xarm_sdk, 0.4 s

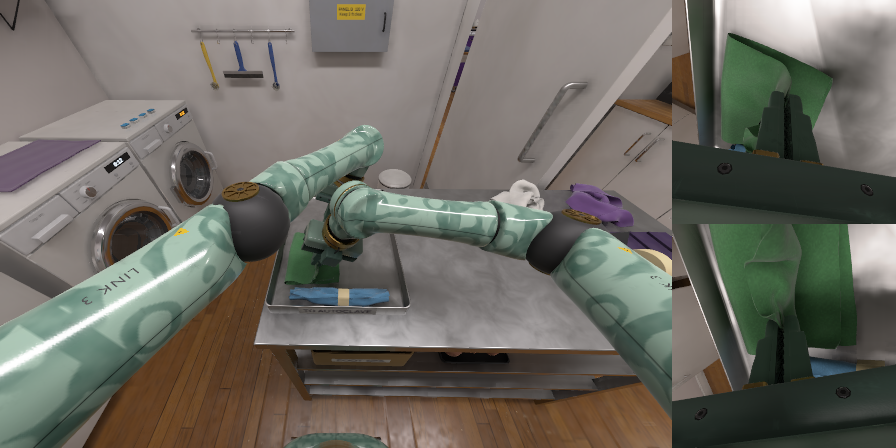R 468 42 54, 19 38 -91, 0 -92 -38, 3. L 572 21 69, -13 35 -93, 0 -94 -35, 3. Base. Head 0 45. Camera 163 -1 477, 71 0 -71, 0 -100 0
right.set_servo_cartesian([468.3, 41.6, 53.8, -157.2, -10.1, -4.0])
right.set_gripper_position(25)
left.set_servo_cartesian([571.8, 21.0, 68.6, -159.1, 6.8, 2.8])
left.set_gripper_position(24)
base.move(0.0, 0.0, 0.0)
head.move(0.0, 45.0)

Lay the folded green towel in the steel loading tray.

right.set_servo_cartesian([468.3, 39.5, 49.7, -156.4, -10.0, -4.1])
right.set_gripper_position(0)
left.set_servo_cartesian([572.6, 21.4, 68.8, -159.1, 6.6, 2.7])
left.set_gripper_position(35)
head.move(-0.1, 45.0)
